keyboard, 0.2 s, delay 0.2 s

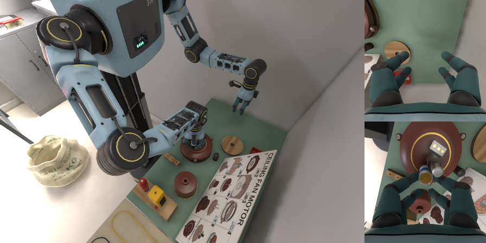R 40 674 387, 1 100 0, 99 -1 -10, 23, tips 18 -18 131, 19 21 131, -19 13 130, -19 -13 130. L 287 631 573, 0 100 0, 59 0 81, 60, tips 18 38 131, 19 -39 131, -19 -38 131, -19 38 131. Base. Camera 1583, -2 79 61, 100 2 0

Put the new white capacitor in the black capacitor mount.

R> z7 thumb 0 -4 0 index 0 6 0 middle 0 4 0 ring 0 -5 0 L> x1
